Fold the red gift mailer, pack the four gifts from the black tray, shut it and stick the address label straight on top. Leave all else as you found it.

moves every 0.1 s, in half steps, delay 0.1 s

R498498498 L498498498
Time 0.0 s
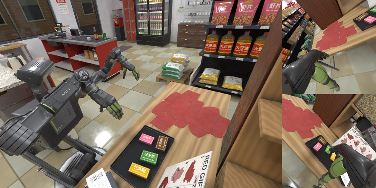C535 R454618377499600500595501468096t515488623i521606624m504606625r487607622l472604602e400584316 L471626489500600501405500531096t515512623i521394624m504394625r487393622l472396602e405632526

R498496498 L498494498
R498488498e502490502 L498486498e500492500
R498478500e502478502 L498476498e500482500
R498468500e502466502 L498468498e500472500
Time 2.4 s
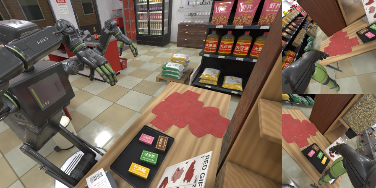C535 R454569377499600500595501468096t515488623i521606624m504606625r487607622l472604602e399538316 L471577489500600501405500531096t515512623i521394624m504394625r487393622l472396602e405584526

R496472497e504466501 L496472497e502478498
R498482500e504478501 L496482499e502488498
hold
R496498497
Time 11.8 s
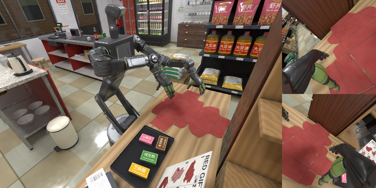C535 R530629428495600505575507435096t515488623i521606624m504606625r487607622l472604602e448566405 L600660480494600506428491569096t515512623i521394624m504394625r487393622l472396602e544621556

R497592435500506500500
R495592435502506500500
R497592435502504500500
R496586439500504500500e500540502
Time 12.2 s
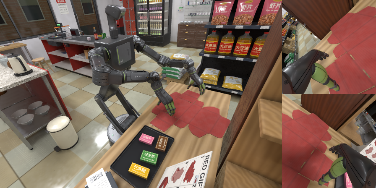C535 R530651413494600506573508432096t515488623i521606624m504606625r487607622l472604602e444577402 L600660480494600506428491569096t515512623i521394624m504394625r487393622l472396602e544622556

R497550463
R499512490
hold
hold
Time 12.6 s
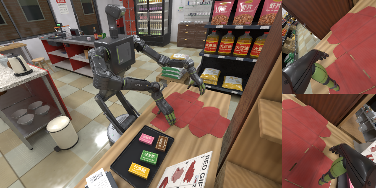C535 R529660406494600506572508431096t515488623i521606624m504606625r487607622l472604602e444582403 L600660480494600506428491569096t515512623i521394624m504394625r487393622l472396602e544621556

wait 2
R498496502
L500498502
R498494502
R498496502
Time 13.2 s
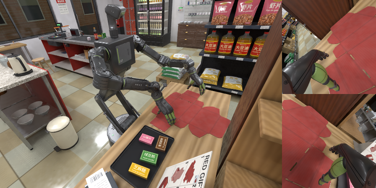C535 R529660406494600506572508431096t515488623i521606624m504606625r487607622l472604602e444582403 L600660480494600506428491569096t515512623i521394624m504394625r487393622l472396602e544621556

hold
hold
Re502514502
R500498502e490534501
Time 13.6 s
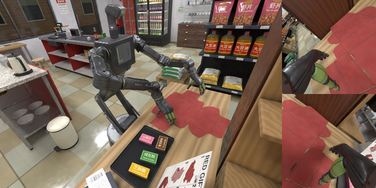C535 R529660406494600506572508431096t515488623i521606624m504606625r487607622l472604602e444582403 L600660480494600506428491569096t515512623i521394624m504394625r487393622l472396602e544621556

Re488550502
R498498502e489558507
Re489554509
Re490554511
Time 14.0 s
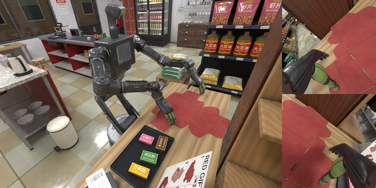C535 R529660406494600506572508431096t515488623i521606624m504606625r487607622l472604602e441591403 L600660480494600506428491569096t515512623i521394624m504394625r487393622l472396602e544621556

Re492558515
R500496502e496554518
Re497552520
Re499554524
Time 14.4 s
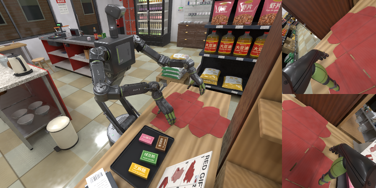C535 R529660406494600506572509431096t515488623i521606624m504606625r487607622l472604602e438603406 L600660480494600506428491569096t515512623i521394624m504394625r487393622l472396602e544621556

Re500554526
Re504552529
R500498500e505552533
R500496500e507550537
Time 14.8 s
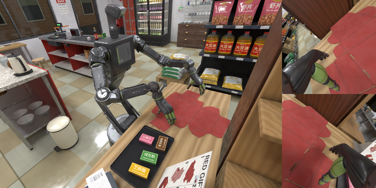C535 R529660406494600506572509431096t515488623i521606624m504606625r487607622l472604602e438615411 L600660480494600506428491569096t515512623i521394624m504394625r487393622l472396602e544621556

Re511550540
Re512548544
R498498502498502500500e516546547
Re513532536
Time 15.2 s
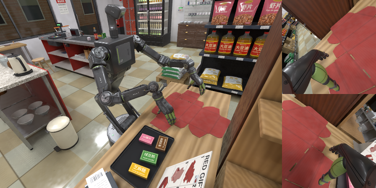C535 R529660406494600506572509431096t515488623i521606624m504606625r487607622l472604602e439626420 L600660480494600506428491569096t515512623i521394624m504394625r487393622l472396602e544621556

R498498502500500500500
hold
hold
R490528501 L498524514
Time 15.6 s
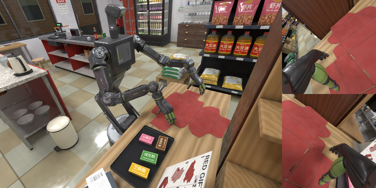C535 R529660406494600506572509431096t515488623i521606624m504606625r487607622l472604602e441630424 L600660480494600506428491569096t515512623i521394624m504394625r487393622l472396602e544621556

R484554502 L498550528
R487554504500498500500 L499552522
R495536503 L499538508
R498522502 L498524500
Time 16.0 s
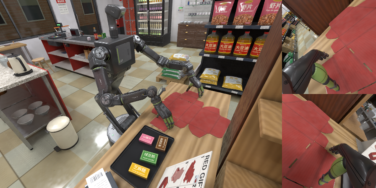C535 R527670407493600506572509432096t515488623i521606624m504606625r487607622l472604602e437633426 L600669484494600506428491569096t515512623i521394624m504394625r487393622l472396602e542625559

R498512502 L498512500
hold
hold
Rm500501501
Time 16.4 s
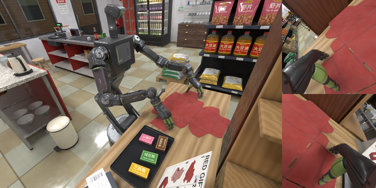C535 R527671406495600505572507431096t515488623i521606624m504606625r487607622l472604602e437634427 L600671484495600505428493569096t515512623i521394624m504395625r487393622l472396602e541625559

hold
R495508503 L495508503m500498501
R482504512504498503500 L482504514504498503500
R469500522504494503500m501502501 L466502526503496505500m501498501
R458498528503494505500 L457500532501494504500
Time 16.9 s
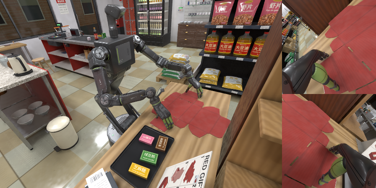C535 R525670408495600505573507432096t515488623i521606624m504610625r487607622l472604602e435634427 L599671485495600505427493568096t515512623i521394624m504389625r487393622l472396602e540626560

R453498532502494502500m500496501 L455500536m501505501
R453500532502494502500m500495501 L455502536502496502500m500505501
R455500532502494502500m500495500 L455502534502496502500m500505501
R457500530502494502500 L457502532501496504500m500505501
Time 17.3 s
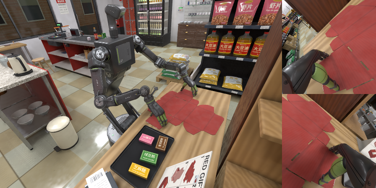C535 R516670414494600505576508436096t515488623i521606624m504609625r487607622l472604602e426636427 L589671492495600504425493566096t515512623i521394624m504391625r487393622l472396602e537631570

R458500528502494502500m500496500 L457502532501494504500m500505501
R457500530502494502500 L457502534504494503500m500506501
R455500530502494500500m500497501 L455504532504496503500
R455500530502492500500 L455504534502496502500
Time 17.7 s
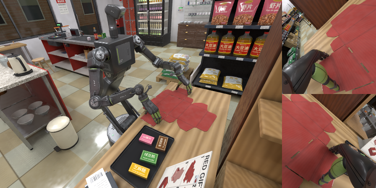C535 R507670420494600505579508440096t515488623i521606624m504607625r487607622l472604602e417637427 L581671498495600505423493563096t515512623i521394624m504392625r487393622l472396602e533633578

R458500528502492502500m499497501 L455504534501496504500m500506501e487502539
R458500528500494502500 L457504534501496504500
R460500529500496502500 L457504532502494502500m499506501
R475500519502496502500 L457504532504494503500
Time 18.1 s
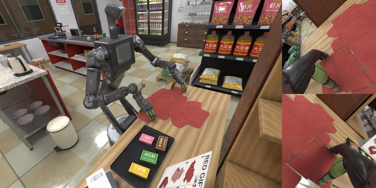C535 R498670426494600504582508444096t515488623i521606624m504606626r487607622l472604602e408637427 L572671505495600504421493561096t515512623i521394624m505393625r487393622l472396602e529634587

L455504534503496505500
L457504534501496504500
L455504532501496504500
Rm501498500 L455504534503494505500
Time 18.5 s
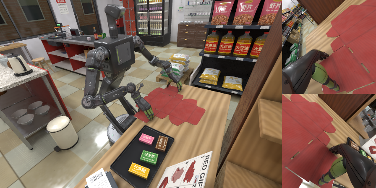C535 R496670428493600504583508445096t515488623i521606624m503606626r487607622l472604602e405636428 L563671511495600504419493558096t515512623i521394624m503394625r487393622l472396602e525635594

L457504532
Rm501499500 L471504522502498502500
L486506510502498502500m501505501
L493504505
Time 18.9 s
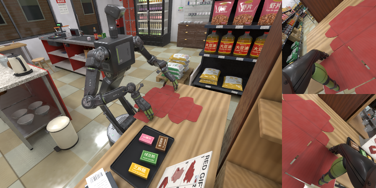C535 R496670428493600505583508445096t515488623i521606624m504606625r487607622l472604602e405637427 L556671516495600504418494556096t515512623i521394624m504394625r487393622l472396602e521635601

hold
hold
hold
R506458499506502503500t500511501i500488501m500487500r500488500l500491504 L472476482501504504500
R517418496510502503500 L447452462501508504500
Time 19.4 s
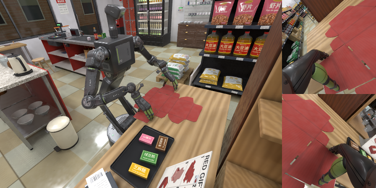C535 R496670428493600505583509445096t515488623i521606624m504606625r487607622l472604602e405637428 L556670516495600504417493556096t515512623i521394624m504394625r487393622l472396602e521635601

R536408487512500504500t500514501i500487500m500488500r500489500 L428458450500510500500m500499500
R555422481511500506500t500512500i500489500m500488500r500489500l501493503 L415482444500510500500m500496499
R574440476511502506500t500513500i500488500m500488500r500488500l501486503 L409496441498510500500
R584458473512502504500t500512500i500488500m500488500r500488500l500484503 L411498441498510500500
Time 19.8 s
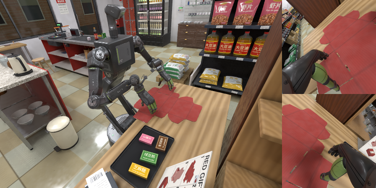C535 R504653426489599513582516445071t515503624i521590625m504590625r488592622l472595607e420633422 L541664506494600505421492561096t515512623i521394624m504396626r487393622l472396602e520640590

R589468472510502503500t500511500i500489500m500490500r500488500l500487501 L411500441498508500500m500499500e477528432
R591470472510502503500t500504500i500495500m500495500r500495500l500495500 L414504439498508500500e475524432
R591470470510502503500t500502500i500496500m500496500r500495500l500498500 L426522439498510500500
R593472471510502503500t500503500l500499500 L441538445497508495500
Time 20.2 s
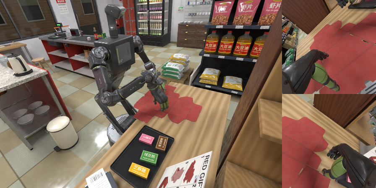C535 R523645420486597522580524445045t515516624i521576625m504576625r488578622l472578609e442627422 L522665492495600504426493567096t515512623i521394624m504394625r487393622l472396602e515646575

R595480473510502503500t500502500m500499500 L464530471488504486500
R594486475510502503500t501513498i500493499m500496499 L482514496481502475500
R586492480508502503500t500504500i500498500m500499500 L491508509478500471500
R571496484506502501500t500499500i500501500m500501500 L493508509476498470500
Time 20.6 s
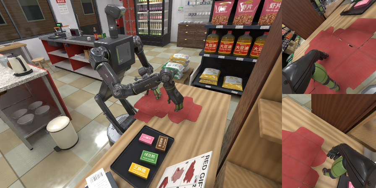C535 R544641413482593531578532447038t515520624i521573625m504574625r488575622l472577609e463613424 L514671484506600497429506570096t515512623i521394624m504394625r487393622l472396602e509649573

R540498489 L493510507476498468500e486498544
R511502495m500501500 L493512507480500471500
R499516496i500501500 L494508503487500480500
R498530498 L496502501493500491500
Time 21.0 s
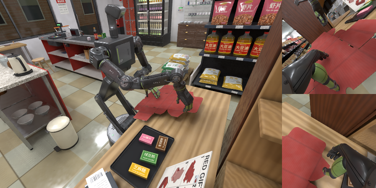C535 R554640412482592534578535448039t515520624i521574625m504575625r488575622l472577609e472604428 L513673485528594481433534566096t515512623i521394624m504394625r487393622l472396602e505649583

R500548498
R500560498
R500564500
R497562504
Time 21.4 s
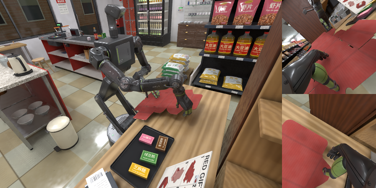C535 R554650411482592534578534447040t515519624i521574625m504575625r488575622l472577609e472608430 L513674485532592478435538566096t515513623i521394624m504394625r487393622l472396602e504649584

R482548514 L502498500504500503500
R466532524 L502496498507500509500
R469514518 L505492497513500520500t500499500
R484502510 L506488497518500527500
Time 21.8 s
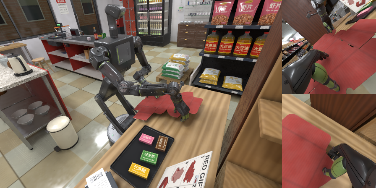C535 R551662413482593533578534447040t515519624i521574625m504574625r488575622l472577609e467616431 L513673485529594480433534566096t516513623i521394624m504394625r487393622l472396602e505649583

L506488497522502529500
R498496502 L507488495522502529500
R494482503500500498500 L505490495520500529500
R489464507501500496500 L503496496517500525500e519494462
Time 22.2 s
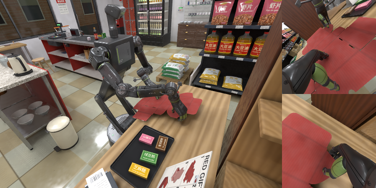C535 R549662414482593533578534447040t515519624i521575625m504574625r488575622l472577609e465618430 L514671484507600496429508570096t516512623i521394624m504394625r487393622l472396602e508649574

R478436513501502494500e475502478 L500506500512502516500m500499500
R465412521501502490500 L500518502
R451408530503502490500 L497520504
R442414536503502490500i500498500 Lm501499501
